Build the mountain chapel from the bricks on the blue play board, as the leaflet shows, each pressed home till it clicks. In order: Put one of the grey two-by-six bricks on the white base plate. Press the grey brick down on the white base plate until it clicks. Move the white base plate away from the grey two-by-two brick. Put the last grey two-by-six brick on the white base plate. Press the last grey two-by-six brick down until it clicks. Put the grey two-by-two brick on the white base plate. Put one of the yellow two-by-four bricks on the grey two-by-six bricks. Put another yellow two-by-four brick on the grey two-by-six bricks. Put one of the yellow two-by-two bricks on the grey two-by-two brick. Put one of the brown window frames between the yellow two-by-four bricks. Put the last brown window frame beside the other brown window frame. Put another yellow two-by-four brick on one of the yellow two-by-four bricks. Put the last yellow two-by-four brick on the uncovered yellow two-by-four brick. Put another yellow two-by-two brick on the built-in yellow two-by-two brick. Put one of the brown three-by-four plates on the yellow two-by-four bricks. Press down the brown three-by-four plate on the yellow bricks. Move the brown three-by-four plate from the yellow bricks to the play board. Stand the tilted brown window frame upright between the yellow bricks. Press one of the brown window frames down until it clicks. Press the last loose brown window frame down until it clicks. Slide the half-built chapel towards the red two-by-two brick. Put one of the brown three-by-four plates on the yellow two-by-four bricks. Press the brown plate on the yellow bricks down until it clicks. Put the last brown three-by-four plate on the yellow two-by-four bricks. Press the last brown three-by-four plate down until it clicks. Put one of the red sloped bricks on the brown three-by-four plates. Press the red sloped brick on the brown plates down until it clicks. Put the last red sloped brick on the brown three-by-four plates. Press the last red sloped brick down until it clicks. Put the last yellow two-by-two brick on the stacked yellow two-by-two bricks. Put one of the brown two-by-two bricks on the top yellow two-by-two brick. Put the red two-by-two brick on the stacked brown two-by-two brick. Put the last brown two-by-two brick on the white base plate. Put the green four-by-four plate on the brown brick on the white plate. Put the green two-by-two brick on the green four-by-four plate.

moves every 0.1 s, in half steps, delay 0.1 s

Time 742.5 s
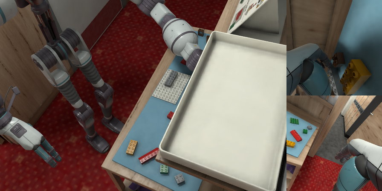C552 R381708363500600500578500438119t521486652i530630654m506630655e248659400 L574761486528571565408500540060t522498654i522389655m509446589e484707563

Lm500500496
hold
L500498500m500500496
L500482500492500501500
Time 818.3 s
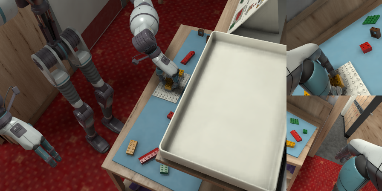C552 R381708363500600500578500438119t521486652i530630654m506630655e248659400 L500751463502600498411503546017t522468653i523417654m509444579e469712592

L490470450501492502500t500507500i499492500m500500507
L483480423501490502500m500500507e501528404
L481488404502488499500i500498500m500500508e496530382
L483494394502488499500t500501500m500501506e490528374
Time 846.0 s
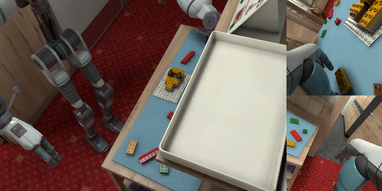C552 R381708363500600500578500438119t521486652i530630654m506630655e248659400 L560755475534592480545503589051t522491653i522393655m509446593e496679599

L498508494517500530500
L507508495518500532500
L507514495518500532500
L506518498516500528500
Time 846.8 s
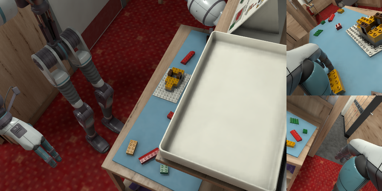C552 R381708363500600500578500438119t521486652i530630654m506630655e248659400 L559761474499600499545501589051t522491653i522393655m509446593e503680577

hold
Lt500498500i500501500
Lt500495500i500504500
Lt500495500
Lt500495500i500504500
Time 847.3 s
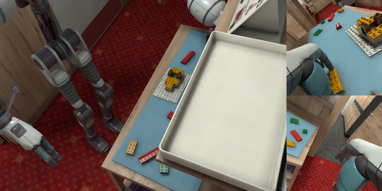C552 R381708363500600500578500438119t521486652i530630654m506630655e248659400 L558761475500600499545501589049t521489653i522394655m509446593e503679577

Lt500496500i500504500
Lt500496500i500505500
Lt500496500i500505500
Lt500496500i500505500
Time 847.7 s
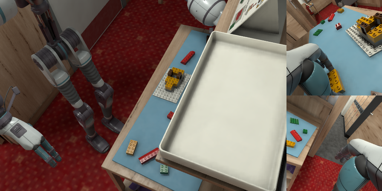C552 R381708363500600500578500438119t521486652i530630654m506630655e248659400 L558761475500600499545501589040t522484653i522400655m509446593e503679577

L500500500499498498500
L498494501495492493500t500486498i501514498m500500497
L496488502493486488500t502476496i503523496m500501496
L493488505489478483500t502473495i504526495
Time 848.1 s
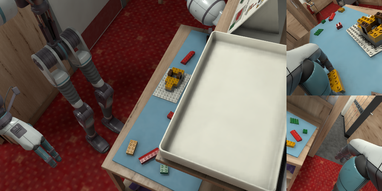C552 R381708363500600500578500438119t521486652i530630654m506630655e248659400 L558760474502600498543501591038t521482653i521403655m509446592e503679579

L491490504485474480500t502472495i504528495m500500496
L488492507484472483500t502472495m500500496
L487490505485470485500m500500496
L483490507484468487500m500500496e482484566
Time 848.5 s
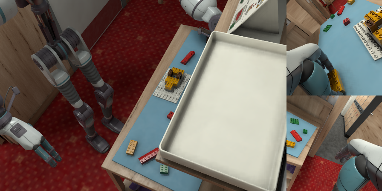C552 R381708363500600500578500438119t521486652i530630654m506630655e248659400 L557758475515598491526505597036t521481653i522403655m509446587e499678594

L477488508485468491500
L471488512488466497500m500500496
L466486512488466503500
L462486512494468511500m500499497
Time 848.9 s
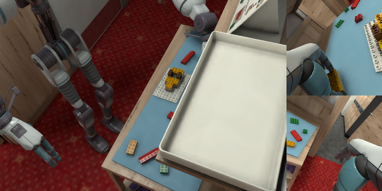C552 R381708363500600500578500438119t521486652i530630654m506630655e248659400 L553755477525596487502513599036t521481653i522404655m509446582e495675606

L460486513501470517500
L458484513504470520500
L456486514504468520500m500499499
L454482515505468517500
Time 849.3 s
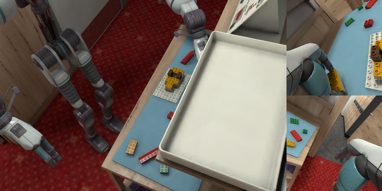C552 R381708363500600500578500438119t521486652i530630654m506630655e248659400 L544752479516598491477513597036t521481653i522404655m509445579e491675613

L452480514504466516500
L449476513503466512500
L447474514502466510500
L447472514503464507500
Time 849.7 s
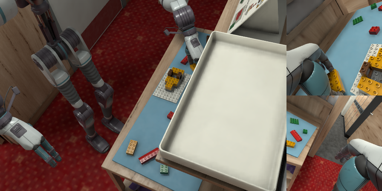C552 R381708363500600500578500438119t521486652i530630654m506630655e248659400 L533748483507600495453507588037t521481653i522404655m509444579e487677617

L445472513502464506500
L446476510502464504500
L449482508501462502500
L456496508503462501500
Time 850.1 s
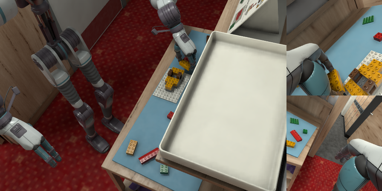C552 R381708363500600500578500438119t521486652i530630654m506630655e248659400 L522742486503600497431504572037t521481653i522404655m509444579e482681620

L464510507503464503500
L476522504503470503500
L486528502503478503500
L493522499503488503500
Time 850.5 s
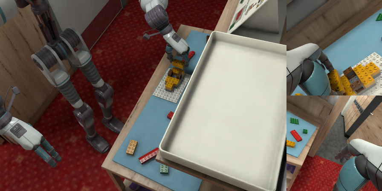C552 R381708363500600500578500438119t521486652i530630654m506630655e248659400 L514743487502600498414503551037t521481653i522404655m509444579e476690617

Lt504472495
hold
hold
L498504496
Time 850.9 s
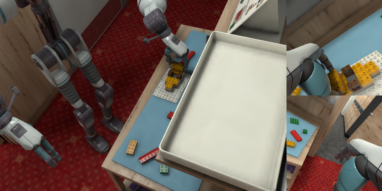C552 R381708363500600500578500438119t521486652i530630654m506630655e248659400 L513745487501600499412501547037t522481653i522404655m509444579e475693615

L497508493
L496512491
L498510490
L499508492
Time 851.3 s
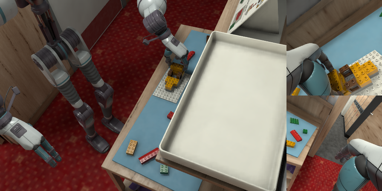C552 R381708363500600500578500438119t521486652i530630654m506630655e248659400 L513747486501600500412501547037t523481653i522404655m509444579e474695614

L498508496
L500508500
L500508500e503496501
hold
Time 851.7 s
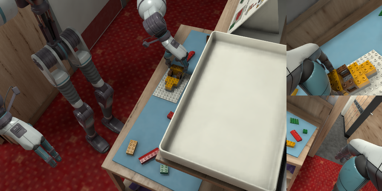C552 R381708363500600500578500438119t521486652i530630654m506630655e248659400 L513749485501600500412501547037t522481653i522404655m509444579e474696613

hold
hold
L500510500
L500516500
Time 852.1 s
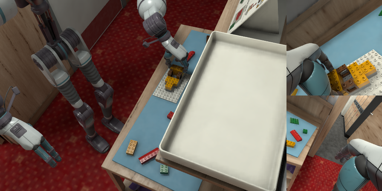C552 R381708363500600500578500438119t521486652i530630654m506630655e248659400 L513749485501600500412501547037t522481653i522404655m509444579e475695613

L498520501500500500500
L498526501
L500532500t501472495
L500532500
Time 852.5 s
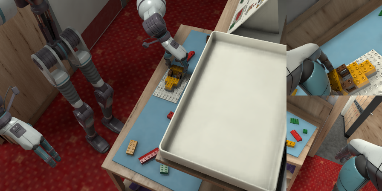C552 R381708363500600500578500438119t521486652i530630654m506630655e248659400 L512750485502600499412502547037t522481653i522404655m509444579e474696613

hold
hold
L501518502
L501510502
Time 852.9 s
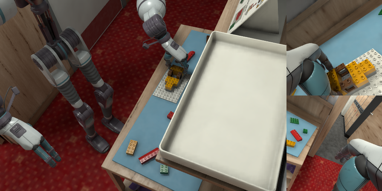C552 R381709363500600500578500438119t521486652i530630654m506630655e248659400 L512751485501600499412502547037t521481653i522404654m509444579e474696613

L501506502
L501504502
hold
hold
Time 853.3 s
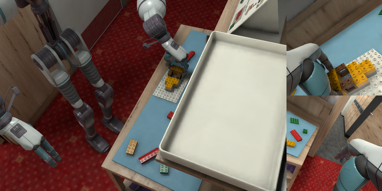C552 R381709363500600500578500438119t521486652i530630654m506630655e248659400 L513751485501600499412501547037t521481653i522404655m509444579e474696613

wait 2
L499502503t501478497i502521497
L499498503t501493499i501507499
L500496500t500501500i501500500
L500496500i500499500
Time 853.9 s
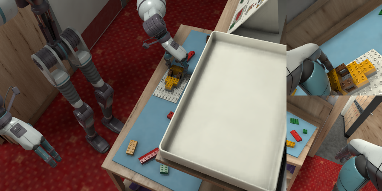C552 R381708363500600500578500438119t521486652i530630654m506630655e248659400 L512750485501600499412501547037t521482653i522403655m509444579e474696613

L500494500t500501500
L498488501500502500500i500499500
L496474495500508500500t500502500i500498500
L492462486500516500500t500506500i500494500m500501504
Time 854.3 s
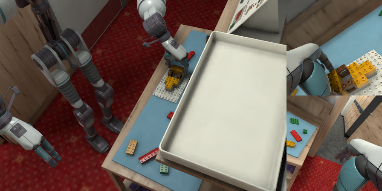C552 R381708363500600500578500438119t521486652i530630654m506630655e248659400 L512749485501600499412502547041t521484653i522401655m509444579e474695613

L479460465500526500500t500508500i500491500m500500507
L466466445501534502500t500506500i499494500m500500507
L456480427501538502500t500502500m500500508e526508454
L449494415499538503500m500500507e521518441
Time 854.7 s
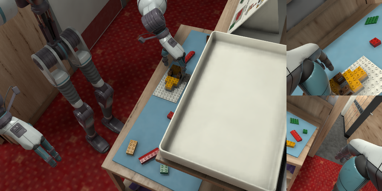C552 R381708363500600500578500438119t521486652i530630654m506630655e248659400 L508741478501600499422502562051t521491653i522393655m509445585e479693610

L445506410498536501500m500501506e514528431
L443510407498536501500e510530426
L443516407498536501500e509530423
L445514406498536501500
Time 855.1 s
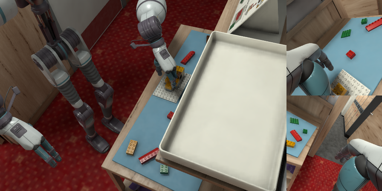C552 R381708363500600500578500438119t521486652i530630654m506630655e248659400 L497741459501600500442501581051t521491653i521393655m509446593e482699596

L445518406501536502500
L447514405498536501500
L447514405498538501500
L445516406498538501500
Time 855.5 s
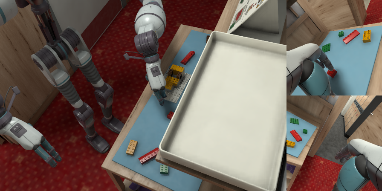C552 R381708363500600500578500438119t521486652i530630654m506630655e248659400 L483745436501600499469501595051t521491653i521393655m509446593e485704572

L447514405498538501500
L449514406499538503500
L452512407498538501500e508492405
L450512408498538501500e505488404
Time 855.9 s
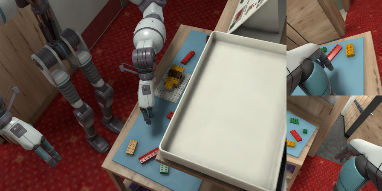C552 R381708363500600500578500438119t521486652i530630654m506630655e248659400 L473747418500600500494500600051t521491653i521393655m509446593e486705557

L451514410498536501500
L455514415499534503500
L464512431499528503500
L474510448498520501500
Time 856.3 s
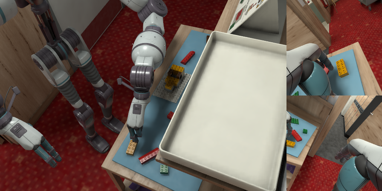C552 R381708363500600500578500438119t521486652i530630654m506630655e248659400 L462751397500600500524501597051t521491653i521393655m509446593e485702532

L485508474498510501500
L494502492
hold
L501500502
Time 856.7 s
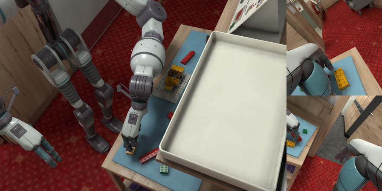C552 R381708363500600500578500438119t521486652i530630654m506630655e248659400 L459752391499600499531501595051t521491653i521393655m509446593e484702528

hold
hold
L491510489
L483520479
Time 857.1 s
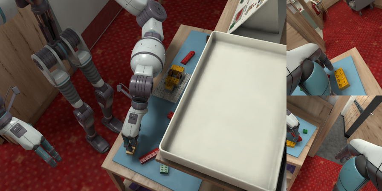C552 R381708363500600500578500438119t521486652i530630654m506630655e248659400 L459752391499600499531501595051t521491653i521393655m509446593e484702528

L480530478
L483534481499500498500
L489532489
L497526497
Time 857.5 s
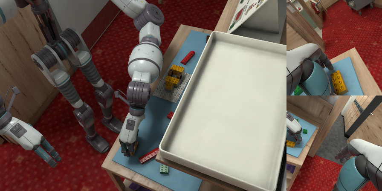C552 R381708363500600500578500438119t521486652i530630654m506630655e248659400 L456758387499600499531501595051t521491653i521393655m509446593e481704524

L501516502
hold
hold
hold
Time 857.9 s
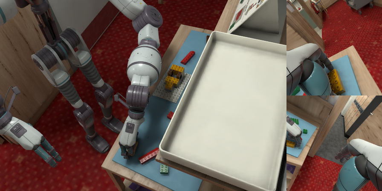C552 R381708363500600500578500438119t521486652i530630654m506630655e248659400 L455761387500600499531501595051t521491653i521393655m509446593e479705524

Lt500498500i500501500
Lt500495500i500505500
hold
Lt500495500i500505500
Lt500496500i500505500
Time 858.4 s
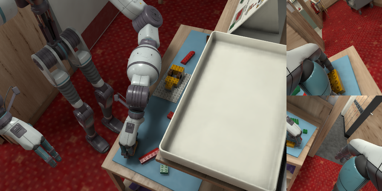C552 R381708363500600500578500438119t521486652i530630654m506630655e248659400 L455761387500600499531501595044t521486653i521398655m509446593e479705524

Lt500496500i500505500
Lt500496500i500505500
Lt500501500i500501500
Lt501491499i502509499m500500498
Lt502481497i503519497m500500496
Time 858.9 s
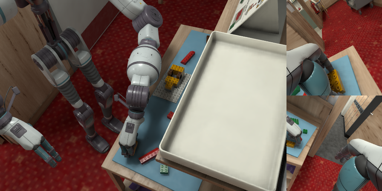C552 R381708363500600500578500438119t521486652i530630654m506630655e248659400 L455761387500600499531501595040t521484653i521402655m509446593e479705524

L503498501500498500500t502472495i504527495
L507484510500492500500m500500496
L514472522500486500500t501472495i503528494m500500496
L528470545500476500500t502472495m500500496
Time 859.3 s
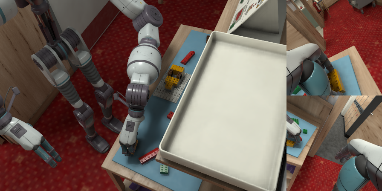C552 R381708363500600500578500438119t521486652i530630654m506630655e248659400 L456759388500600499527501596036t521481653i522404654m509446588e480705525

L539476566502468499500m500500496
L545480576502464499500
L546482578500462500500i504528495m500500496
L547486580500462500500
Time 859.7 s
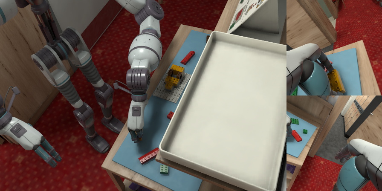C552 R381708363500600500578500438119t521486652i530630654m506630655e248659400 L465753402500600499503501600036t521481653i521404654m509446583e481707539

L547488580502462499500m500499497e502506582
L547488580502462499500
L547488580502462499500
L547488580502462499500m500499499
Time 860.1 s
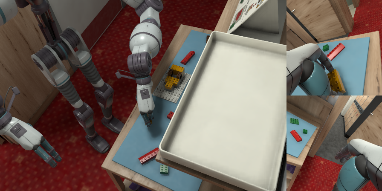C552 R381708363500600500578500438119t521486652i530630654m506630655e248659400 L475750420500600499475501597037t521482653i521404655m509445580e481709557

L547488580502462499500
L547488580502462499500
L547488580502462499500
L549488579502462499500e493492560
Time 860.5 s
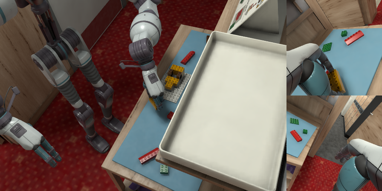C552 R381708363500600500578500438119t521486652i530630654m506630655e248659400 L485747437500600498449502586037t521482653i521404655m509444579e478710573

L549490579502462499500e494490557
L546490578502462499500e490492554
L544492579502462499500e487492551
L545492576504462498500
